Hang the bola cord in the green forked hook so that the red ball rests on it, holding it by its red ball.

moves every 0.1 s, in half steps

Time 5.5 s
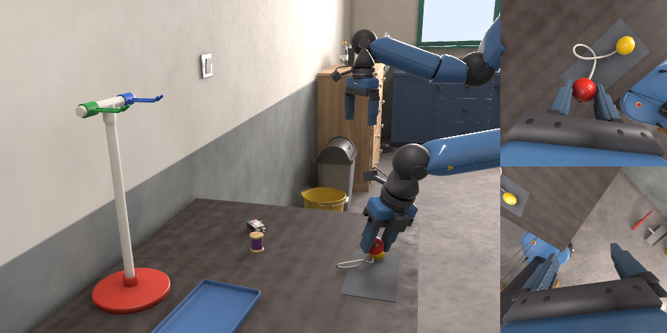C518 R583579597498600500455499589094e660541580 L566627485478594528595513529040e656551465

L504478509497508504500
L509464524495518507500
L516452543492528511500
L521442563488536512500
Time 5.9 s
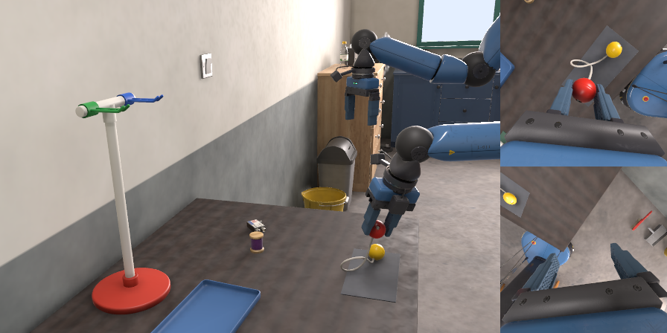C518 R583579596498600500455499589094e660541580 L569618492477594526597521512040e661552466

L526438578486542513500
L529432584485546516500
L530430581485546516500
L526426578486546513500
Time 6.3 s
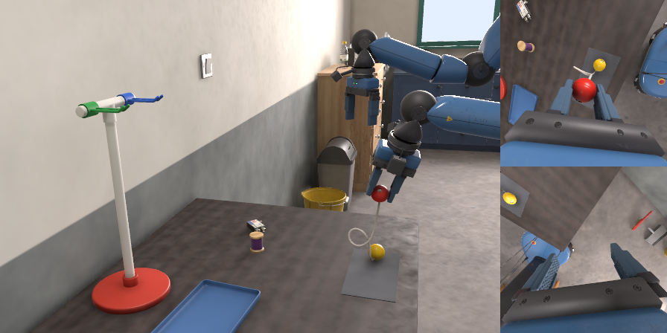C518 R583579597498600500455499589094e660541580 L575603510474594524592531476040e666553469

L525420575486546513500
L522412565485546514500
L518406556483546515500
L513400545482546513500
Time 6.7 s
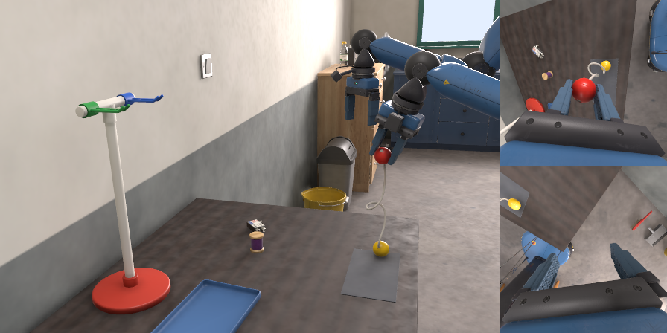C518 R583579597498600500455499589094e660541580 L579586522472593522576536446040e664553474

L511398532484546512500
L506406517485540511500
L501420506488532508500
L499442503491524504500
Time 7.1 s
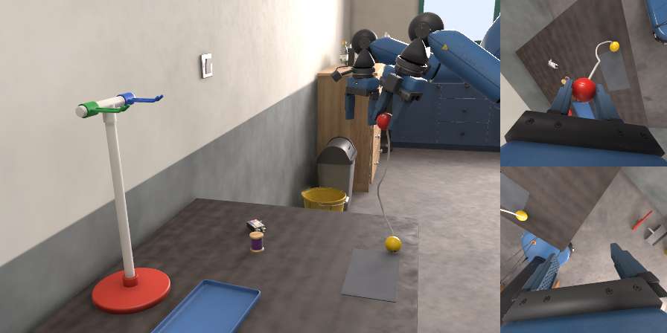C518 R583579597498600500455499589094e660541580 L581564527470593520551533420040e658550479

L498464501493514503500
L499482498496506502500
hold
hold
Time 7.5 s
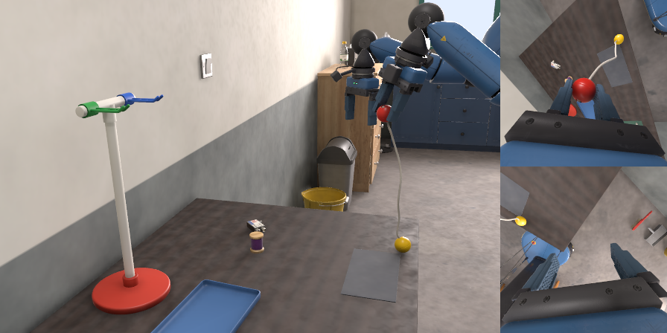C518 R583579597498600500455499589094e660541580 L581561527470594519546532417040e656549481

hold
L500500500
hold
hold
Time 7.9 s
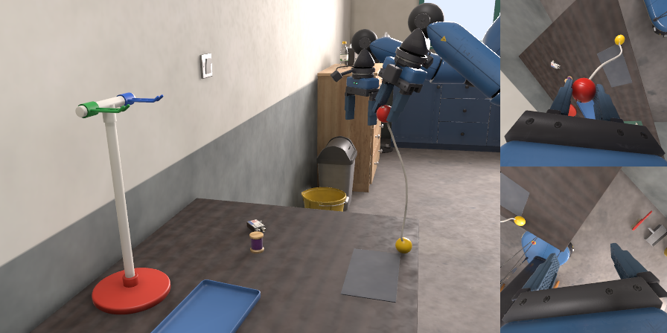C518 R583579597498600500455499589094e660541580 L581561527470594519547532417040e656549481

hold
hold
hold
hold
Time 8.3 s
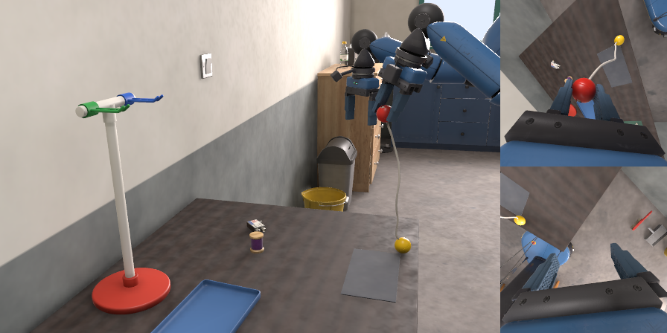C518 R583579597498600500455499589094e660541580 L581561527470594519547532417040e656549481

hold
hold
hold
hold
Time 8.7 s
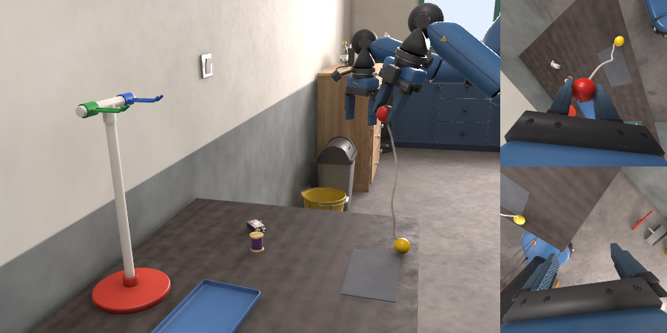C518 R583579597498600500455499589094e660541580 L581561527470594519547532417040e656549481

hold
hold
L496488502502502504500
L492476502504502509500
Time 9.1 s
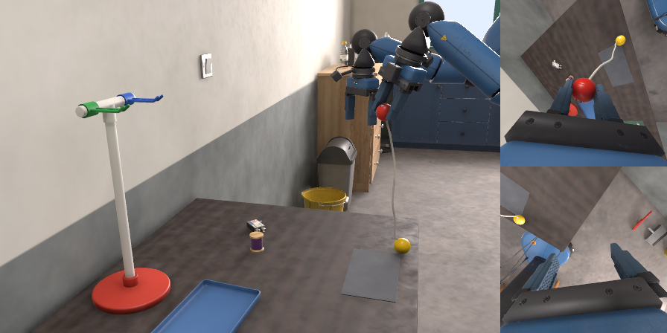C518 R583579597498600500455499589094e660541580 L580559527469593520545533417040e656549481

L484460503506504513500
L475446503508506516500
L465438506507506519500
L456438505505508520500
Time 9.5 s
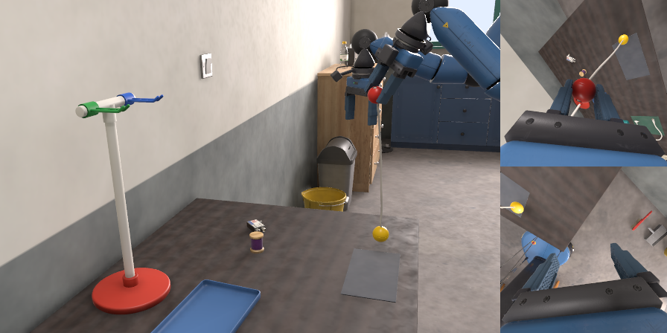C518 R583579596498600500455499589094e660541580 L575549528460588526538542418040e652548482

L445444506501510517500
L436452506499510512500
L427460506495512507500
L419468503489514505500
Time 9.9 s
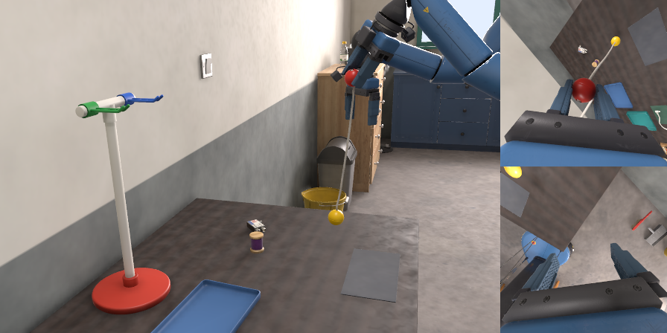C518 R583579597498600500455499589094e660541580 L559538529454584528526543413040e641542485

L412470502487516506500
L411468498487518506500
L422466491487520506500
L439468483487518506500
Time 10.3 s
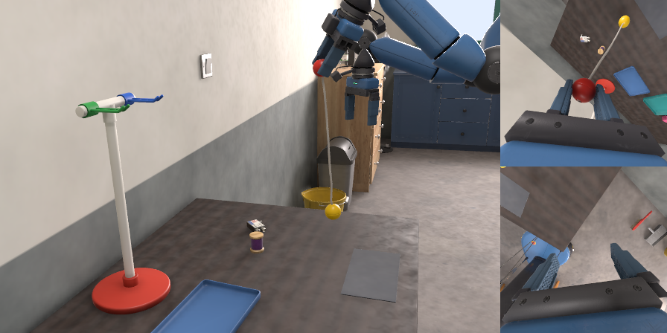C518 R583579597498600500455499589094e660541580 L540531528455585526511535407040e627531488

L451472481490516507500
L457474480492516506500
L455478484491514504500
L447482490491512504500
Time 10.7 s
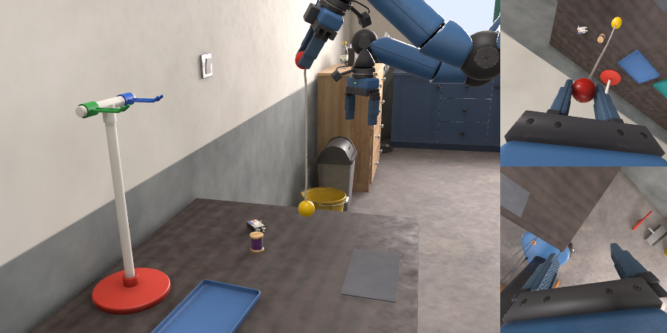C518 R583579596498600500455499589094e660541580 L530526525455585525499528404040e618524488

L448486494493510503500
L453488494495508504500
L462490494496506506500
L471492494498504505500
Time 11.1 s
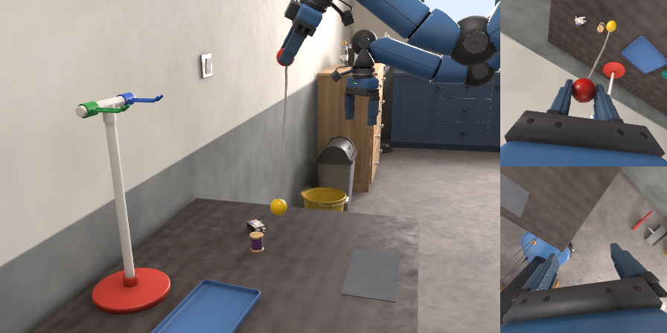C518 R583579597498600500455499589094e660541580 L519524523453585525493524403040e612516488

L480494496499504503500
L490494498
hold
L500498500
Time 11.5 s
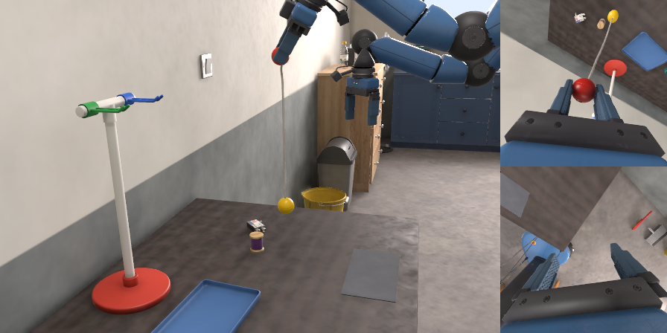C518 R583579596498600500455499589094e660541580 L517524523453585525491524403040e611514487

hold
hold
hold
hold
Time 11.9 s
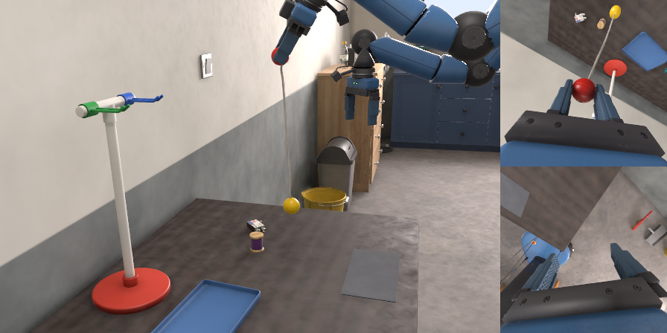C518 R583579597498600500455499589094e660541580 L517524523453585525491524403040e611514487

L502498499
hold
L502498499
hold
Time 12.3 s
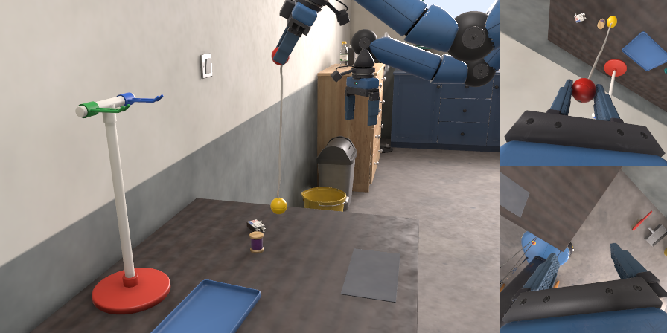C518 R583579597498600500455499589094e660541580 L517524523453585525491524403040e611514487

hold
hold
hold
B501501500
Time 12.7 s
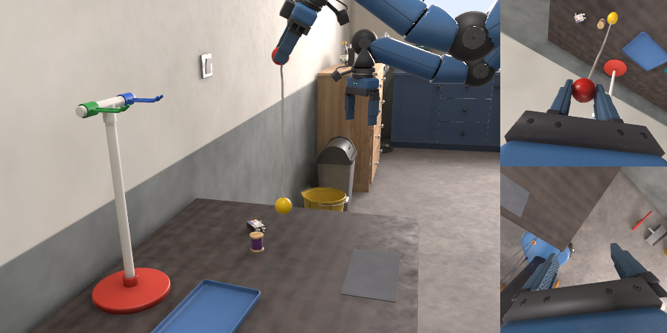C518 R583579597498600500455499589094e660541580 L517524523453585525491524403040e611514487

B503504500
B506508500
B510513500
B514518500
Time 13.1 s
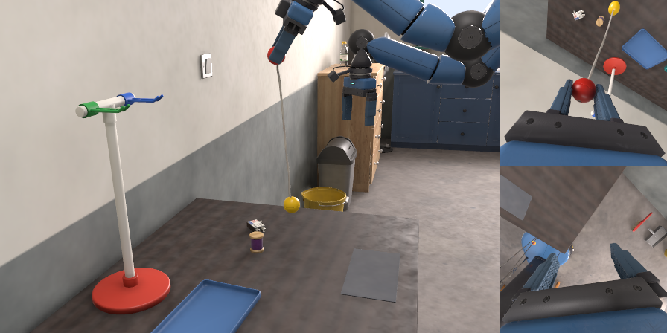C518 R579579594498600499455499589094e656541577 L514523520453585525491524403040e607514484

B517522500
B520525500
B523529499
B525532499
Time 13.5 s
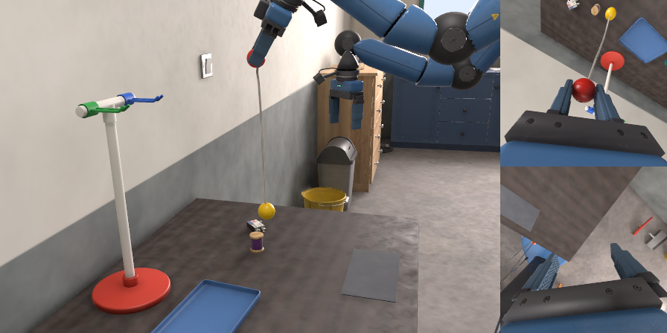C518 R567579584498600500455499589094e645541568 L501524510453585525491524403040e596514476

B526534499
B528536500
B529538500
B530539500
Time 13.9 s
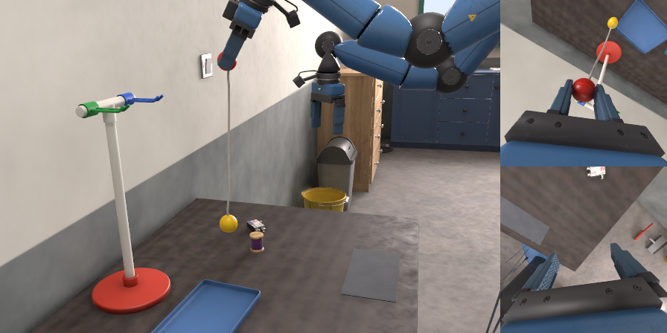C518 R551579571498600500455499590094e630541556 L485524498453585525491524403040e581514463

B530539499
B530538499
B529537500
B528536500
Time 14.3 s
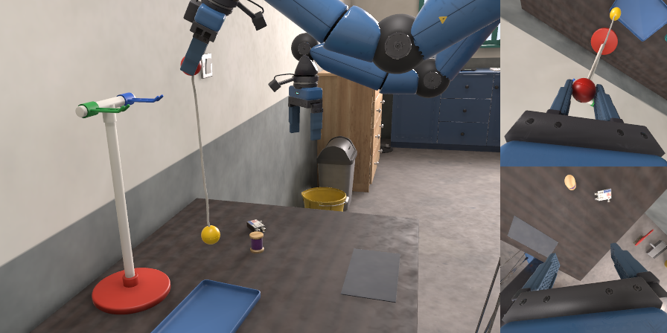C518 R534579558498600500455499590094e613541542 L468524484453585525491524403040e564514450

B527535499
B525532499
B523529500
B520526500
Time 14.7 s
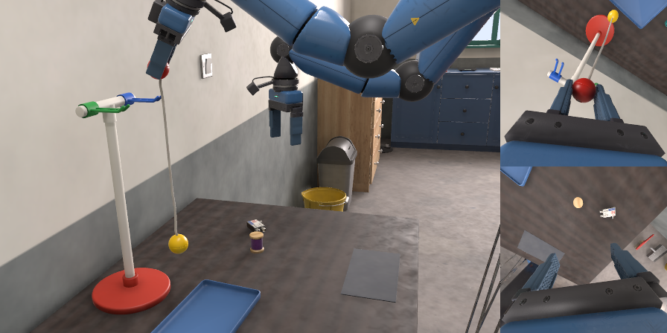C518 R521579547498600500456499590094e599541531 L454524473454585525491524403040e549514439

B517522500
L505496502499500503500 B514517500
L506496504 B510513500
R504498503 B507509500
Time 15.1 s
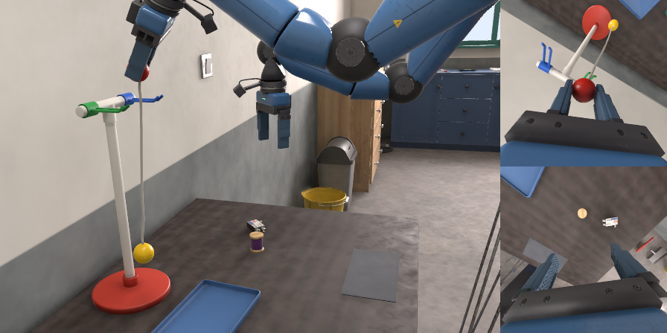C518 R513579541498600500456499590094e591541525 L447524468453584525491524403040e542515432

hold
hold
hold
hold
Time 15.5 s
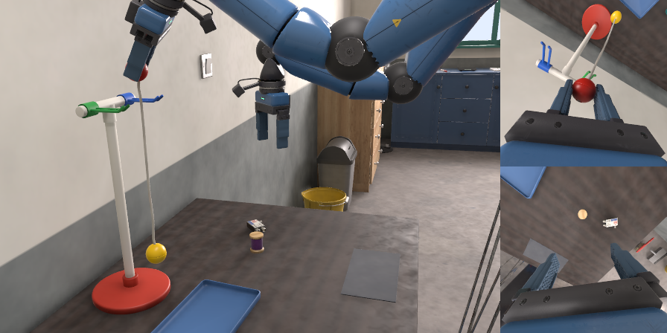C518 R513579541498600500456499590094e590541524 L447524468453584525491523403040e541515432

hold
hold
hold
hold
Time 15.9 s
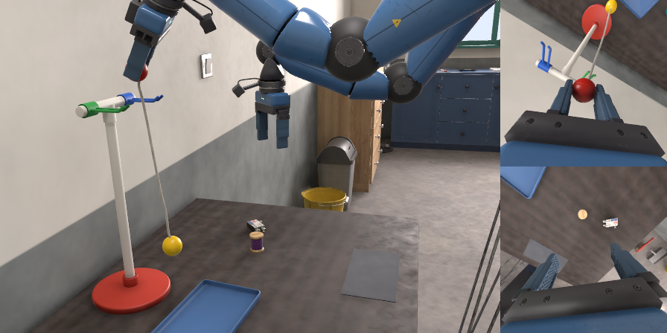C518 R513579541498600500456499590094e590541524 L447524468453584525491524403040e541515432

hold
hold
hold
hold
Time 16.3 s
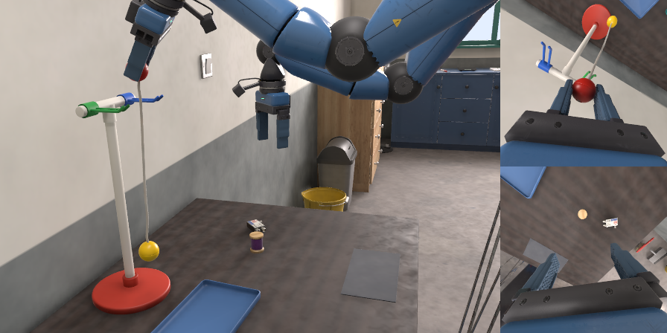C518 R513579541498600500456499590094e590541524 L447524468453584525491523403040e541515432

hold
hold
hold
hold
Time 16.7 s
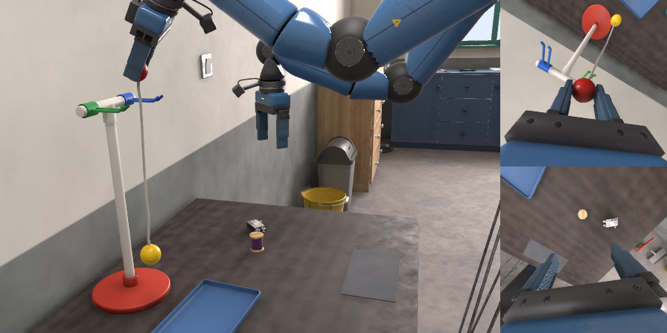C518 R513579541498600500456499590094e590541524 L447524468453584525491524403040e541515432

hold
hold
hold
hold
